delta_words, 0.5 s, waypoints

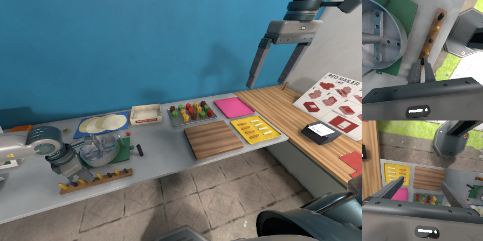R 301 180 407, 0 100 0, -96 0 -28, 128. L -406 545 231, 0 100 0, 73 0 -69, 12. Base. Camera 598, 0 67 75, 100 0 0

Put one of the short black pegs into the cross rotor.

R right 0 L left 5 up 84 away 23 ccw 6 close 11 B500500500
